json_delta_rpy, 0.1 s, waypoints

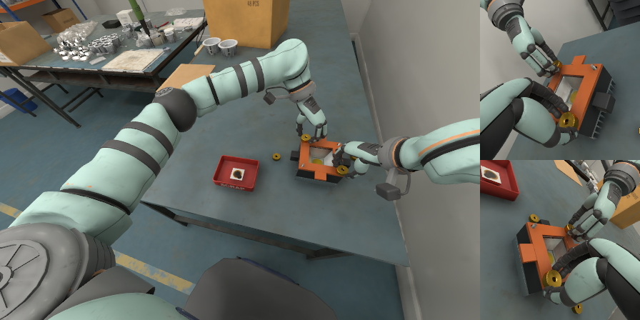R 489 -99 89, -1 -1 -100, 74 68 -1, 24, tips 12 21 105, 17 58 105, 3 57 105. L 573 3 91, 0 1 -100, 40 92 0, 24, tips 13 -20 105, 18 -56 105, 3 -57 104. Base. Camera 217 32 464, 49 29 -83, 36 -92 -11

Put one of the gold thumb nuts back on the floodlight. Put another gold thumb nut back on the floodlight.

{"right": {"position": {"x": 0.1, "y": 0.5, "z": 3.7}, "rotation": {"roll": 0.6, "pitch": -0.1, "yaw": 33.1}, "grip": 0.45, "thumb": {"thumb_x": -0.1, "thumb_y": -7.3, "thumb_z": 0.0}, "index": {"index_x": -0.1, "index_y": 7.9, "index_z": 0.0}, "middle": {"middle_x": 0.0, "middle_y": 8.0, "middle_z": 0.0}}, "left": {"position": {"x": -0.6, "y": 0.5, "z": 3.0}, "rotation": {"roll": -0.4, "pitch": -0.3, "yaw": 33.2}, "grip": 0.43, "thumb": {"thumb_x": -0.1, "thumb_y": 6.3, "thumb_z": -1.1}, "index": {"index_x": 0.0, "index_y": -7.7, "index_z": 0.0}, "middle": {"middle_x": 0.0, "middle_y": -6.0, "middle_z": 0.0}}, "base": {"forward": 0.7, "left": 0.7, "turn_left": 0.0}}
